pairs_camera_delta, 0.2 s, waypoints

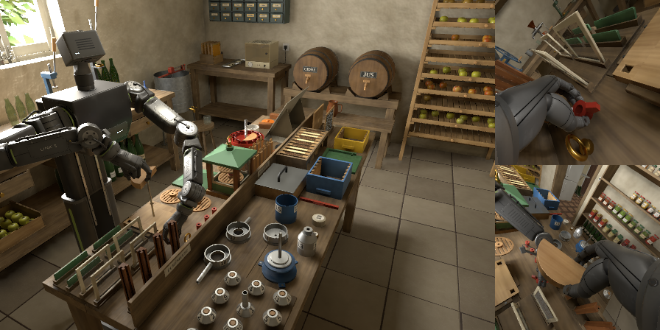R -357 40 1103, 2 76 65, 100 0 -2, 45, tips 13 11 105, 19 69 105, 6 68 106, -9 36 47, -19 35 42. L -287 284 1313, -2 90 44, 71 -30 64, 26, tips 12 -19 104, 20 -57 105, 5 -58 105, -8 -35 47, -18 -35 43. Base. Camera 907, -2 -88 -47

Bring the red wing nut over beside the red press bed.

R: position x=+0 y=+0 z=+0 rotation rx=-0.1 ry=+0.0 rz=+0.0 grip=-15 thumb thumb_x=+2 thumb_y=+24 thumb_z=-5 index index_x=+0 index_y=-13 index_z=-1 middle middle_x=-1 middle_y=-11 middle_z=-3 ring ring_x=+0 ring_y=+0 ring_z=+0 little little_x=+0 little_y=+0 little_z=+0 | L: position x=+0 y=-34 z=-17 rotation rx=+0.1 ry=+0.0 rz=+0.1 grip=-15 thumb thumb_x=+3 thumb_y=-21 thumb_z=-6 index index_x=-1 index_y=+11 index_z=-3 middle middle_x=+1 middle_y=+8 middle_z=-3 ring ring_x=-1 ring_y=-1 ring_z=-1 little little_x=+0 little_y=+1 little_z=+0 | base forward=+0 left=+0 turn_left=+0.0
